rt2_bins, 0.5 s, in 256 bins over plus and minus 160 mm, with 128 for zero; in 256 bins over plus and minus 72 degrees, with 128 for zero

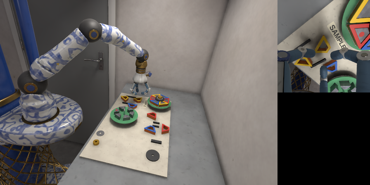R 466 365 70, -1 -1 -100, 45 -89 0, 38, tips 0 -29 136, 22 12 131, -23 13 131. Base. Camera 624 -524 561, -15 87 -47, 97 21 8

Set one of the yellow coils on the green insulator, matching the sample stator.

0 128 131 108 128 128 130 179 128 129 125 131 130 130 126 129 129 128 128 128
